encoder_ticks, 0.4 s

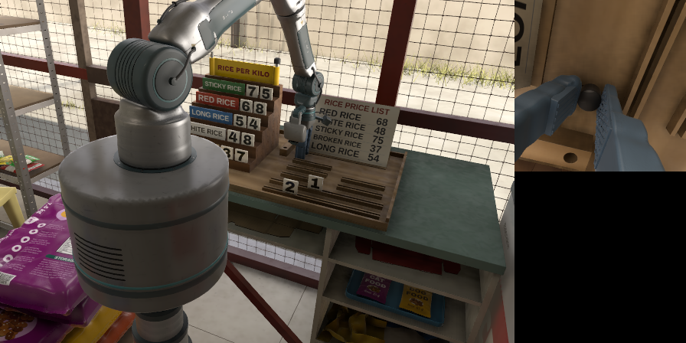R joints 15 57 93 0 29 -107, 596 -156 22, 1 0 -100, -100 -1 -1, 20. Torso joints 261. Base. Camera -620 -513 594, 82 35 -45, 41 -91 5
2224,2693,3110,2053,2383,835,20,261,0,0,2048

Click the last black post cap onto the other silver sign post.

2225,2642,3127,2053,2417,835,10,261,0,0,2048
